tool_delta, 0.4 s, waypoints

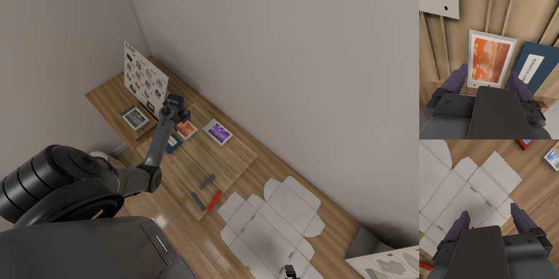R 310 736 -258, 33 94 4, 15 -2 -99, 94. L -162 803 460, -1 100 0, -70 -1 -71, 94. Base. Head 47 66. Camera 867, 0 91 41, 100 0 0

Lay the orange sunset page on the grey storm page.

R500500500 L502497500501501501500 B500500500 E500500
